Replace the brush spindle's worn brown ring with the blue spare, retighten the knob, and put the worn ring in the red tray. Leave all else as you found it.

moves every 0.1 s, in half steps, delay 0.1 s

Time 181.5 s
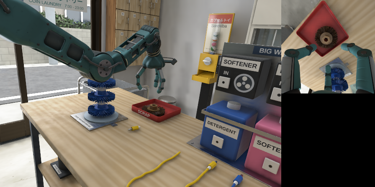C517 R519555458502600504457504410082t500455653i542524652m454527652e469527396

R478480475m504498500
R488490486m504497500
hold
R500500500
hold
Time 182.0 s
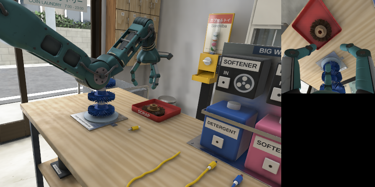C517 R513551452502600503457504410076t500455653i540523652m459524652e468531394

hold
hold
hold
hold
hold
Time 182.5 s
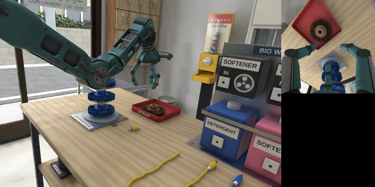C517 R513551452502600503457503410075t500455653i540523652m460523652e468531394

hold
hold
hold
hold
hold
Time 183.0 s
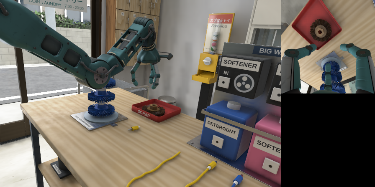C517 R513551452502600503457503410075t500455653i540523652m460523652e468531394

done
